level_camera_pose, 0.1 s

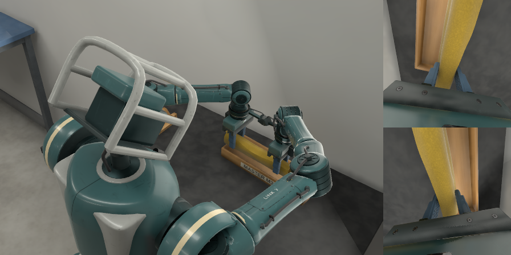R 293 966 970, 2 100 2, 67 -3 74, 37. L 161 966 1089, 1 100 3, -67 3 -74, 37. Base. Camera 1050, 0 64 77, 100 -1 0
R573741492502600502567497574037 L540741522501600503433503426037 B500500500

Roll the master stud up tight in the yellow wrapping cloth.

R560741490500600501566499575000 L526741520500600501433500425000
